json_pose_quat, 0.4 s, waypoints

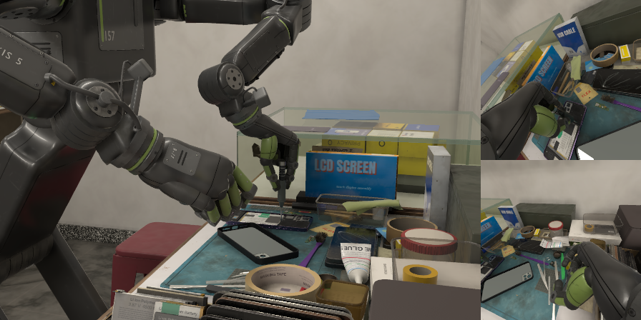R 370 -243 136, 0 65 -76, 100 0 0, 16, tips 17 25 107, 17 69 108, 6 44 74, -10 40 66, -21 39 59. L 386 61 94, 8 -3 -100, -67 -74 -3, 2, tips 17 -34 124, 16 -56 126, 6 -45 62, -10 -44 55, -20 -38 54. Base. Camera 609 -901 349, -29 93 -21, 95 30 -1
{"right": {"position": [0.370, -0.243, 0.136], "rotation": [0.242, -0.664, -0.664, -0.244], "gripper": 0.016, "thumb": [0.017, 0.025, 0.107], "index": [0.017, 0.069, 0.108], "middle": [0.006, 0.044, 0.074], "ring": [-0.010, 0.040, 0.066], "little": [-0.021, 0.039, 0.059]}, "left": {"position": [0.386, 0.061, 0.094], "rotation": [0.002, -0.932, 0.359, -0.041], "gripper": 0.002, "thumb": [0.017, -0.034, 0.124], "index": [0.016, -0.056, 0.126], "middle": [0.006, -0.045, 0.062], "ring": [-0.010, -0.044, 0.055], "little": [-0.020, -0.038, 0.054]}, "base": [0.000, 0.000, 0.000]}

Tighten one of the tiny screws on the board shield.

{"right": {"position": [0.370, -0.243, 0.135], "middle": [0.006, 0.044, 0.073], "little": [-0.021, 0.040, 0.059]}, "left": {"position": [0.384, 0.060, 0.095], "rotation": [0.014, -0.997, 0.067, -0.038], "gripper": 0.000, "thumb": [0.018, -0.052, 0.118], "index": [0.020, -0.036, 0.118], "little": [-0.020, -0.038, 0.055]}}
